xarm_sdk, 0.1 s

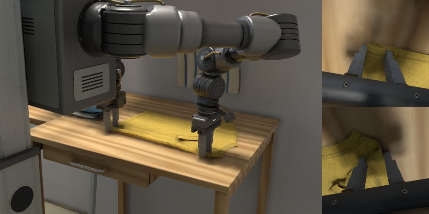R 424 -287 16, 0 0 -100, -100 -1 0, 32. L 411 85 16, 0 0 -100, 100 0 0, 32. Base. Camera -611 -807 524, 79 53 -31, 56 -83 3
right.set_servo_cartesian([424.2, -286.7, 15.8, -179.7, -0.2, -89.6])
right.set_gripper_position(244)
left.set_servo_cartesian([410.8, 85.3, 16.1, 179.7, -0.1, 90.2])
left.set_gripper_position(246)
base.move(0.0, 0.0, 0.0)

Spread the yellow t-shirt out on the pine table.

right.set_servo_cartesian([424.7, -287.0, 13.7, -180.1, -0.2, -89.6])
left.set_servo_cartesian([411.4, 85.2, 14.1, 179.9, 0.1, 90.2])
left.set_gripper_position(247)
